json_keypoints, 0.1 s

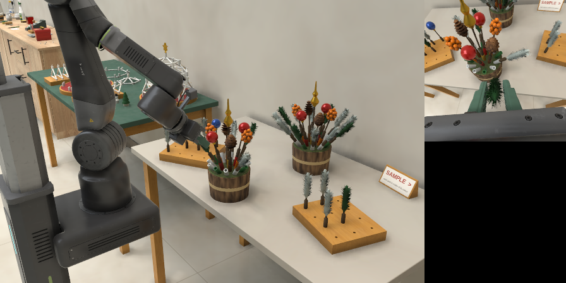R 319 -126 266, 70 17 -70, 19 -98 -5, 26. Base. Camera -312 -1103 756, 52 76 -39, 82 -57 -3
{"arm": {"points": [234.8, -145.6, 350.0, 314.4, -103.2, 267.6, 322.9, -147.9, 265.3]}, "base": [0.0, 0.0, 0.000]}

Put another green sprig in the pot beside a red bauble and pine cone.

{"arm": {"points": [230.5, -109.1, 326.1, 314.7, -66.9, 248.6, 322.2, -110.0, 245.7]}, "base": [-0.1, 0.1, 0.000]}
